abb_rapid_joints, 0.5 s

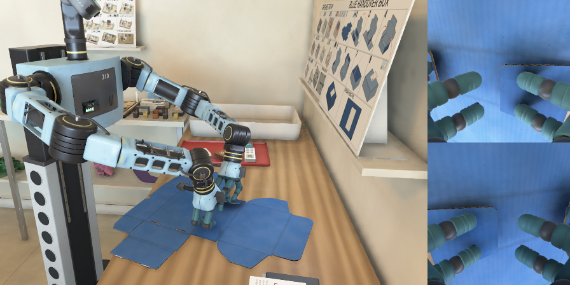R joints 80 22 -101 66 106 -58 -53, 556 -48 23, 0 37 -93, 1 93 37, 36, tips 19 -28 112, 19 25 109, -19 24 109, -19 -26 110. L joints 63 21 -72 65 82 -72 -53, 558 45 24, -1 -38 -92, 1 92 -38, 30, tips 19 24 109, 19 -23 109, -19 -22 109, -19 24 109. Torso joints 689. Base. Camera 932 -855 592, -39 85 -35, 91 42 1
T_ROB_R: MoveAbsJ [79.7,22.3,-101.5,65.9,105.6,-57.6,-52.6], vmax, fine, tool0;
T_ROB_R: g_MoveTo 35.9;
T_ROB_R: Set_thumb [18.6,-27.6,112.1];
T_ROB_R: Set_index [18.6,24.6,109.3];
T_ROB_R: Set_middle [-18.6,24.4,109.3];
T_ROB_R: Set_ring [-18.6,-25.9,110.1];
T_ROB_L: MoveAbsJ [63.1,20.7,-72.2,64.6,82.0,-71.9,-53.4], vmax, fine, tool0;
T_ROB_L: g_MoveTo 30.3;
T_ROB_L: Set_thumb [18.6,23.7,109.4];
T_ROB_L: Set_index [18.6,-22.8,109.2];
T_ROB_L: Set_middle [-18.6,-22.5,109.1];
T_ROB_L: Set_ring [-18.6,23.7,109.1];
Set_torso [688.6];
Set_base [0.0,0.0,0.0];

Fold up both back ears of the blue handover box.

T_ROB_R: MoveAbsJ [86.1,26.8,-101.3,74.5,103.3,-63.1,-46.3], vmax, fine, tool0;
T_ROB_R: g_MoveTo 35.1;
T_ROB_R: Set_thumb [18.6,-26.1,110.5];
T_ROB_R: Set_index [18.6,25.0,109.4];
T_ROB_R: Set_middle [-18.6,25.3,109.4];
T_ROB_R: Set_ring [-18.6,-25.5,109.3];
T_ROB_L: MoveAbsJ [67.3,25.1,-71.6,73.3,81.2,-78.8,-47.3], vmax, fine, tool0;
T_ROB_L: g_MoveTo 34.2;
T_ROB_L: Set_thumb [18.6,24.3,109.5];
T_ROB_L: Set_index [18.6,-26.3,109.4];
T_ROB_L: Set_middle [-18.6,-26.8,109.4];
T_ROB_L: Set_ring [-18.6,25.8,109.7];
Set_base [0.1,0.0,0.0];
